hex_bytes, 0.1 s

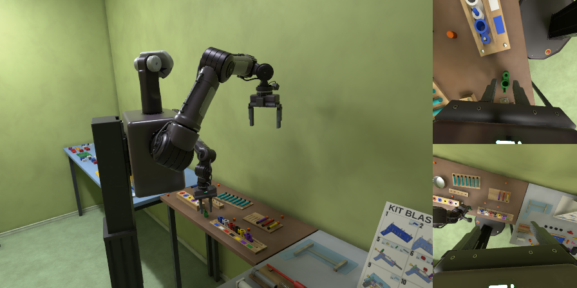R 186 254 1239, 0 100 0, 82 0 -58, 110. L -88 705 1387, 0 100 -1, -96 0 -28, 35. Base. Camera 741, -1 26 97, 100 5 0

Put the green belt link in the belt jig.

80380480280080080000080380282D80A7F9801E20800800800
